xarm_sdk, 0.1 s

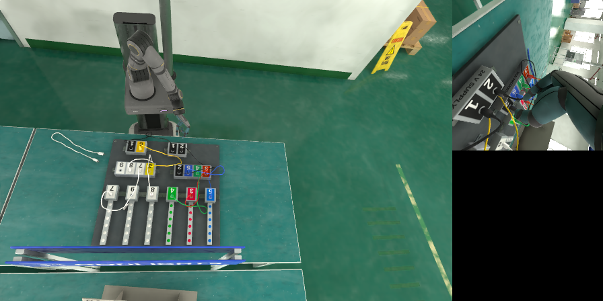R 370 198 129, 62 -43 -65, 50 86 -10, 10, tips 12 24 104, 12 57 105, 5 36 59. Base. Camera 1103 159 1366, -44 20 -88, 14 98 15
arm.set_servo_cartesian([369.9, 198.0, 129.2, -171.4, 48.7, 156.5])
arm.set_gripper_position(110)
arm.move_thumb(12.3, 23.6, 103.7)
arm.move_index(12.5, 57.2, 105.1)
arm.move_middle(5.2, 36.0, 58.7)
base.move(0.0, 0.0, 0.0)

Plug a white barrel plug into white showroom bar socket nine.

arm.set_servo_cartesian([361.7, 179.6, 140.4, -160.7, 49.3, 155.0])
arm.set_gripper_position(119)
arm.move_thumb(12.7, 22.7, 103.7)
arm.move_index(12.4, 56.7, 105.0)
arm.move_middle(5.2, 37.0, 61.7)
